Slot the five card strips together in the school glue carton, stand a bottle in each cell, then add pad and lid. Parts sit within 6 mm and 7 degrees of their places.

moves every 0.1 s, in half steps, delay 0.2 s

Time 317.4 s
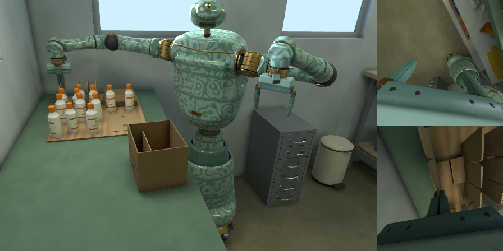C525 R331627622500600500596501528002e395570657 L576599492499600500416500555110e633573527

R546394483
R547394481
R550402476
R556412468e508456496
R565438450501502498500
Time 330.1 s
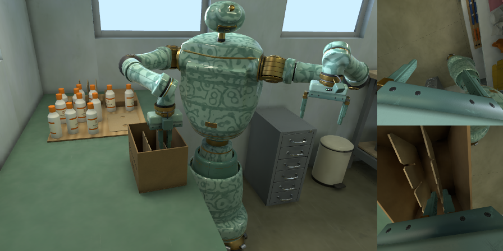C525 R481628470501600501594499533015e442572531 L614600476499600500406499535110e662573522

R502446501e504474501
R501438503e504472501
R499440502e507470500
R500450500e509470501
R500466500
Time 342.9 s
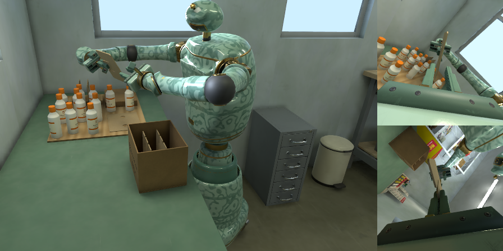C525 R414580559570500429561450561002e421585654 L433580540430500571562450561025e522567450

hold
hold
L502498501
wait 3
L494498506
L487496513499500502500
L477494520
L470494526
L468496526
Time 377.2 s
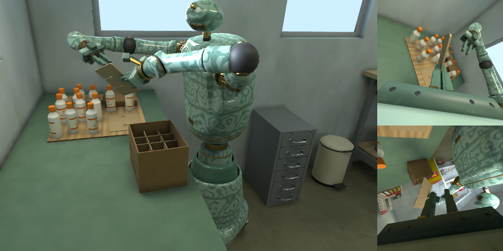C525 R409582575579537451558480579022e419574650 L436581518430543557531447579002e537545453

R506506516502478533500 L544504435482488466500e529508496
R505504518501478534500 L544502435482488466500e524506497
R505504518501480534500 L545504434480490465500e517508497
R504504519499480533500 L546502435479490467500e509508497
R504504519499480533500 L546502435481490468500e507508497
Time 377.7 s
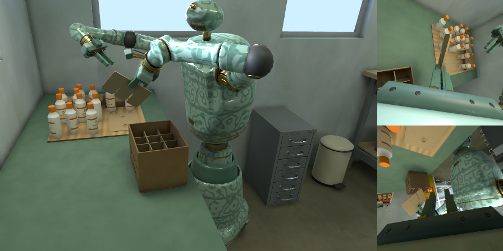C525 R410584580571562467544497590022e420565650 L449583499444573539505455589002e547547452

R503502517499480533500 L548502433482488466500e501504498
R503504517502480533500 L548502433482488466500e497506498
R500502517502480533500 L546500435480490465500e491502499
R502502518500480532500 L548500436480490465500e490498500
R502502518499480533500 L549498434480488465500e489494502
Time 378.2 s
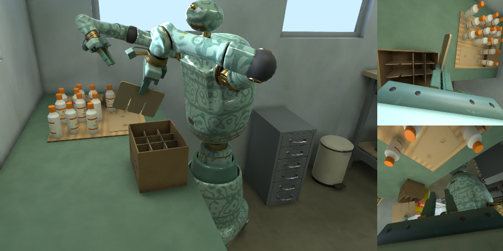C525 R411585584556580477528507596022e422560653 L460583484463590523486470594002e549549451

R502502516499480533500 L548498436482488466500
R502500516502480533500 L546500439482490469500e491490503
R500500514502480533500 L539500446483492472500
R499500516499480533500 L532502456487494477500
R500500517499480533500 L522508471490496483500
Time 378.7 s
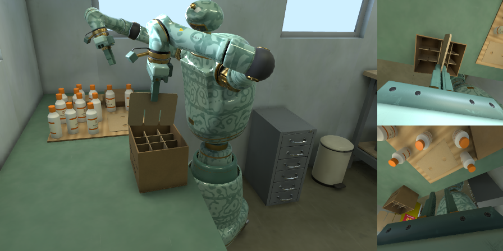C525 R411586589531594487505512599022e425554659 L473583466491599505471493595002e547547451

R500498517499480533500 L513518485494496491500
R501498513500480532500 L507526493498498496500
R501498513500480532500 L504526498
R500498514501480534500 L502520501
R499498516501480534500 L501512503
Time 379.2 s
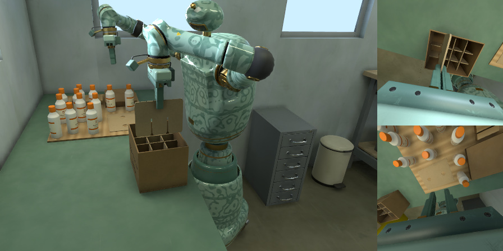C525 R411586593504599489483511598022e428553665 L477588461499600501468499595002e547548451

R500496514500480532500 L500506500
R499496512499482531500 L500504500
R500496510500484529500
R500498510502486523500 L502500501
R500498507500490517500
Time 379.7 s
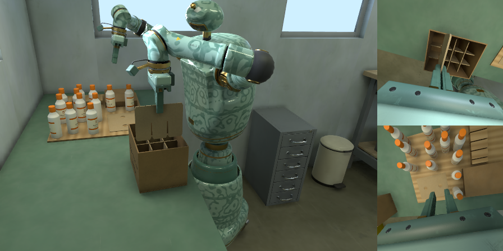C525 R410586596479597487466505594022e431552671 L476591461499600501468499595002e547549451

R499498504499494512500
R501498503499496504500
hold
R502498501500500500500
hold
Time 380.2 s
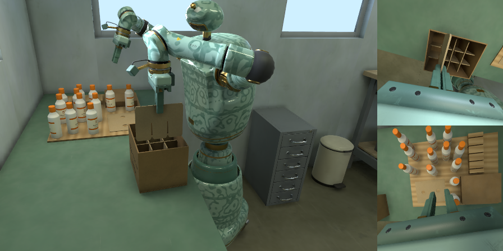C525 R410586597469594486459500591022e433553675 L477591461499600501468499595002e547550451

hold
L502508501
L502518501
L503524499
L503522499
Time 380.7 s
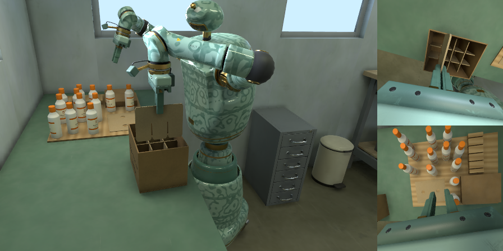C525 R410585597469594486459500591022e433553675 L477592461499600500468499595002e548551450

L502522501
L502522501
L500526500
L500528500
L502526501
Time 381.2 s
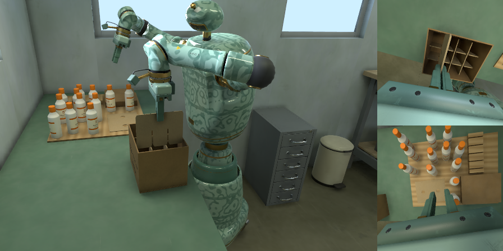C525 R410585597469594486459500591022e433553675 L477598461499600500468499595002e548553449

L502524501
L502528501
L502536501
L500546500
L500556500
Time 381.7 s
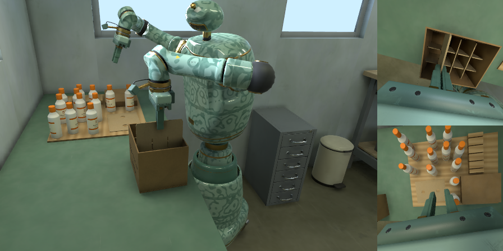C525 R410585597469594486459500591022e433553675 L477606461499600500468499595002e548556449

L502558501
L502558501
L502558501
L502556501
L502548501
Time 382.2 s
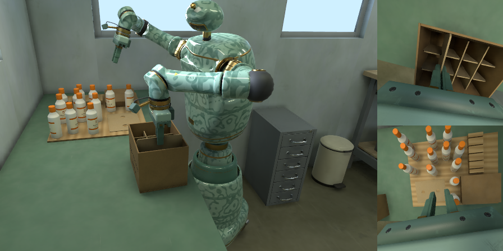C525 R410585597469594486459500591022e433553675 L477622461499600500468499595002e548563447

L502536501
L502524501
L502514501
hold
L500500500
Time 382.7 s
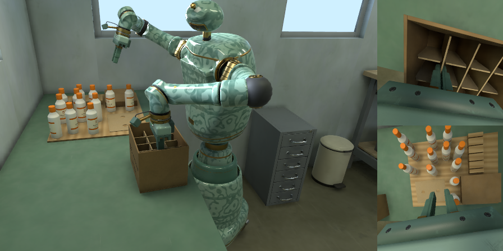C525 R410585597469594486459500591022e433553675 L477631461499600500468499595002e547566447

hold
hold
L500500500500500500514
hold
hold
hold
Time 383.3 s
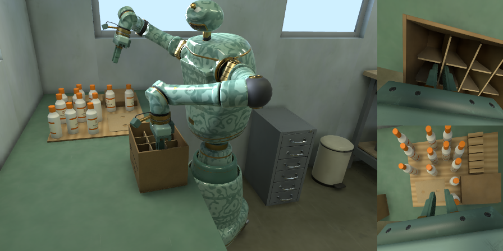C525 R410585597469594486459500591022e433553675 L477632461499600500468499595016e547566447

L502496501
L502486501
L500470500
L500442500
L500422500
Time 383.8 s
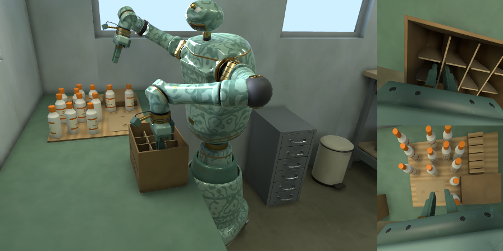C525 R410585597469594486459500591022e433553675 L477630461499600501468499595016e548566447

L500418500e503466507
L500428500
L500448500
L500466500
L502484501
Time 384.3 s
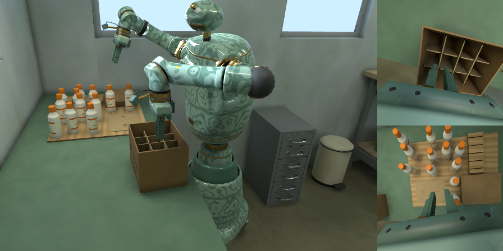C525 R410585597469594486459500591022e433553675 L477612461499600500468499595016e549560448

L502494501
hold
hold
B500501499
B501508494
B502520485
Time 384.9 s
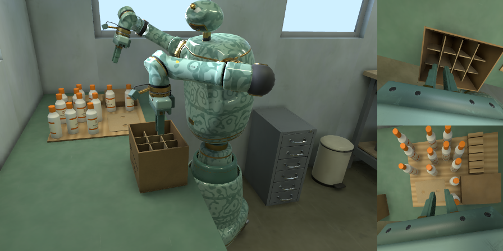C525 R410585597469594486459500591022e433553675 L477609461499600500468499595016e548558448

B504534475
L503502495500500500500 B505544468
L502502497 B506550464
B506550464
B506545467
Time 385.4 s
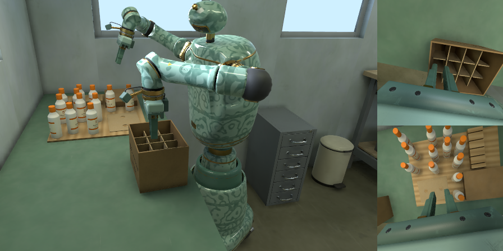C525 R416585592468594488466500594022e443553669 L472609452499600500476500597016e543558436

B504535474
B502521485
hold
hold
hold
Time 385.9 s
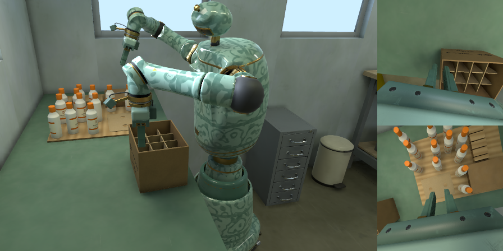C525 R422585586467594491475500597022e457553659 L465609441499600500484499599016e533558417

hold
hold
hold
hold
R499502504500504500500 L501496498499496502500
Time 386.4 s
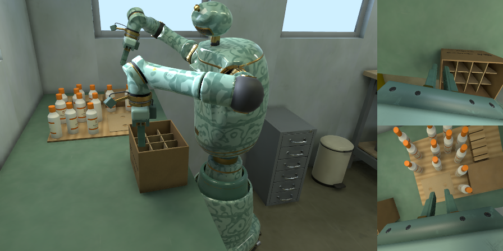C525 R422585587467594491475500597022e457553659 L465609442499600500484500599016e533558417

R502506508500510500503 L503494492499490502500
R500512517499520497500 L502490487496480502500
R499518526499528497503 L503486481493472503500
R498522532499534497500 L503482478492466504500
R501524534499538497503 L503482473492464504500
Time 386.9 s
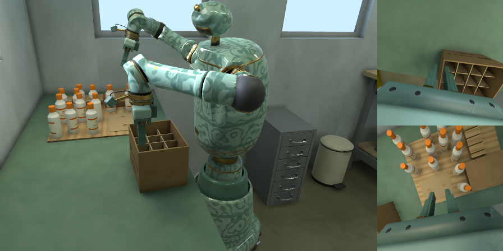C525 R422587589468594494485501599028e458554660 L465607440498600498474501597016e534558417

R501524534498538496500 L503482473492462504500
R501526534498538496503 L503480473492462504500
R498526535499538497500 L503480473492462504500
R500526536499538497500 L503480473492462504500e506500499
R501524534499540497500 L503480473491462506500
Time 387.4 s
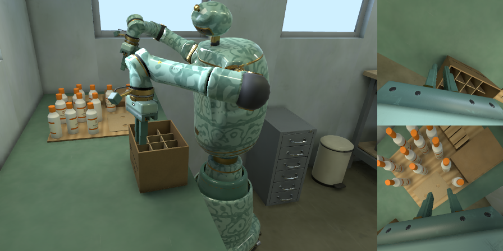C525 R422594598470595504519502598034e460557663 L466603433496599491444505582016e536556417

R501524534499540497505 L506482473491462506500
R501526534499540497500 L506480473492462504500e503502499
R501526534499538497503 L503480473492462504500e498506499
R499524533499538497500 L503482473492462504500
R499524533498538496500 L505480475491462503500
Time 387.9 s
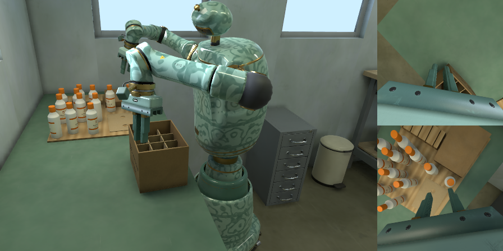C525 R421601607476596513552502585042e461560666 L467598426496598483419507558016e538556417

R502524533498536496500 L506478473491462503500
R501522530499532497504 L505480475492462504500
R502520523501528498500 L505480475491462506500e497498501
R502520516501522498500 L506480473491462506500
R500522510500512500500 L506482473492462504500
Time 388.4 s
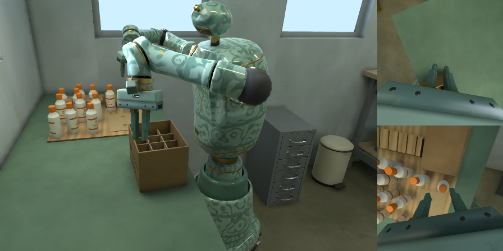C525 R421607615484597519577501564046e463564668 L468593419500597475403506525016e537554417

R501526506 L506480473492462504500
R502526504500502500500 L507480476492464504500
R502520501 L506480477492466504500
R501512498 L505484479492470504500
R500506500 L504488483493476503500
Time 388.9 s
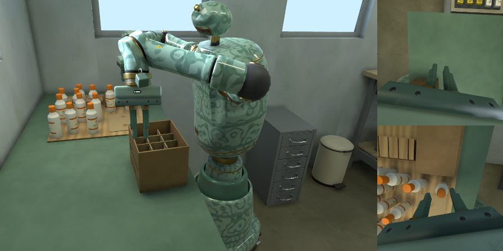C525 R421614617486597520582500558046e464567669 L469588412505595470400503491016e537551418

R500502500 L505490489496484502500
L503494495497490501500
L502496497
hold
hold
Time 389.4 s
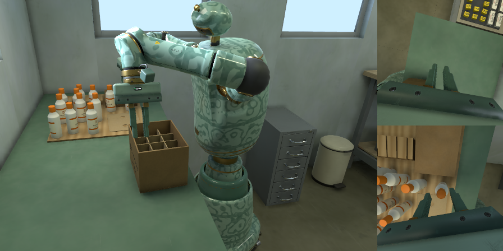C525 R421615617486597520582500558046e464567669 L470585409509594467403500474016e536548419

hold
R504508498498500499500
R505518496
R505528496
R503532499
R502526501
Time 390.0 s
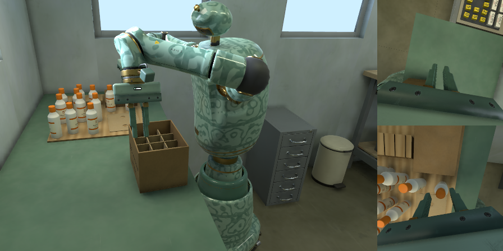C525 R422618617486597520582500558046e464568670 L470585408509594467403500475016e536548420

R502518501
hold
hold
R500500500
R500500500500500500460
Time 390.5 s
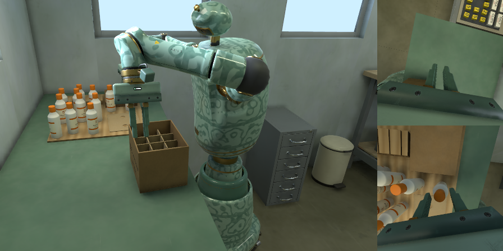C525 R422623617486597519582500558046e464571670 L470585408509594467403500475016e536548420

R500500500501500498460
R502498501500500500472
hold
hold
hold
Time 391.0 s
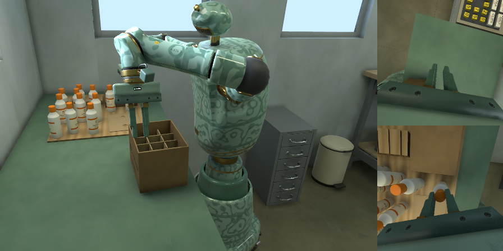C525 R422623617487597520582500558025e464570670 L470585408509594467403500475016e536548420

hold
R500488500
R501476498
R501462498
R501452498
R504444493500498500500
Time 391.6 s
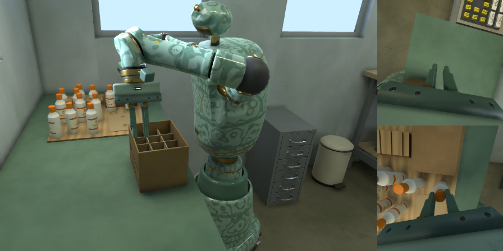C525 R422620617487597519582500558025e464570670 L470585408509594467403500475016e536548420

R511440481500494500500
R522446457500486500500
R531454432500478500500
R540460416500474500500
R543458408500472500500
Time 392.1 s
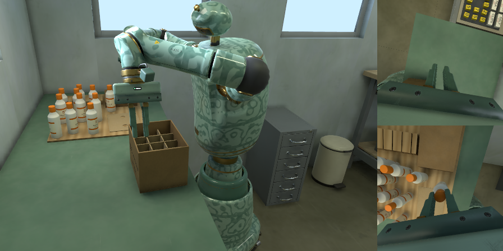C525 R425606610485597518577500563025e462564667 L470585408509594467403500475016e536548420

R545456405500472500500
R545456405500472500500
R545456405498470499500
R543456404498470499500
R544458402500470500500
